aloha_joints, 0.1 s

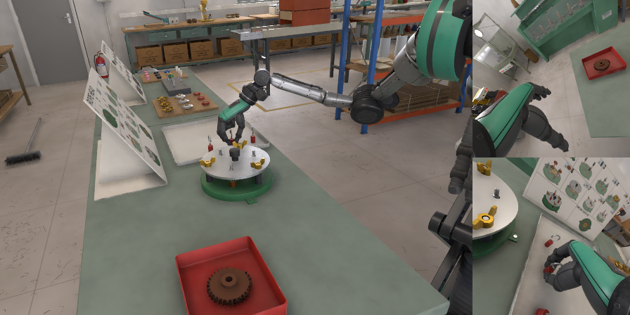R joints -10 36 59 91 43 -73 -13, 298 -700 27, 0 0 -100, 83 -55 1, 8, tips 15 36 124, 24 58 125, 7 59 125, -10 40 59, -21 40 54. L joints 105 29 -78 115 65 -97 82, 461 1 264, 0 0 -100, -100 0 0, 96, tips 15 12 123, 21 -106 124, 4 -106 125, -13 -107 122, -28 -104 102. Torso joints 235. Camera 891 87 468, -54 -71 -46, -77 63 -6
[1.830, 0.500, -1.369, 2.006, 1.131, -1.701, 1.430, 1.00, 0.015, 0.012, 0.123, 0.021, -0.106, 0.124, 0.004, -0.106, 0.125, -0.013, -0.107, 0.122, -0.028, -0.104, 0.102, -0.168, 0.620, 1.029, 1.591, 0.757, -1.278, -0.224, 0.08, 0.015, 0.036, 0.124, 0.024, 0.058, 0.125, 0.007, 0.059, 0.125, -0.010, 0.040, 0.059, -0.021, 0.040, 0.054, 0.235]

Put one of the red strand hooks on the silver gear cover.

[1.830, 0.501, -1.369, 2.007, 1.131, -1.701, 1.430, 1.00, 0.015, 0.012, 0.123, 0.021, -0.106, 0.124, 0.004, -0.106, 0.125, -0.013, -0.107, 0.122, -0.028, -0.104, 0.102, -0.168, 0.641, 1.040, 1.635, 0.761, -1.330, -0.192, 0.00, 0.016, 0.045, 0.121, 0.023, 0.054, 0.123, 0.006, 0.054, 0.123, -0.010, 0.040, 0.058, -0.021, 0.041, 0.052, 0.235]
